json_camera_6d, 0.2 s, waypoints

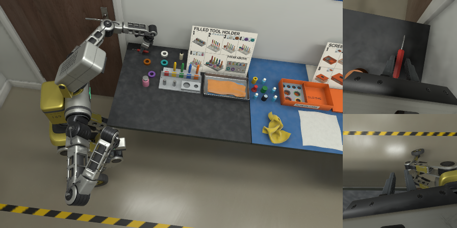R -274 191 1262, -6 49 87, -99 8 -12, 25. L -213 -462 1829, -43 39 82, 18 -85 50, 28. Base. Camera 1387, 6 -49 -87
{"right": {"position": [-0.274, 0.191, 1.262], "rotation": [0.129, 0.866, -0.482, -0.990, 0.083, -0.116], "gripper": 0.025}, "left": {"position": [-0.213, -0.462, 1.829], "rotation": [-0.885, -0.362, -0.293, 0.183, -0.849, 0.497], "gripper": 0.028}, "base": [0.000, 0.000, 0.000]}

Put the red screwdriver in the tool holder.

{"right": {"position": [-0.274, 0.191, 1.262], "rotation": [0.129, 0.866, -0.482, -0.990, 0.083, -0.116], "gripper": 0.025}, "left": {"position": [-0.213, -0.461, 1.830], "rotation": [-0.885, -0.362, -0.293, 0.183, -0.849, 0.497], "gripper": 0.028}, "base": [0.000, 0.000, 0.000]}
